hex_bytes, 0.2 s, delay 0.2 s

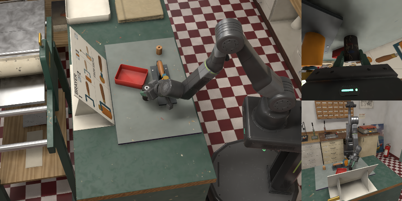R -5 1423 1142, -49 70 52, -72 0 -69, 44. Base. Camera 1492, 1 80 60, 100 -1 0

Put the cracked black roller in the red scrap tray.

65F7D47B98307ED815B0A800800800
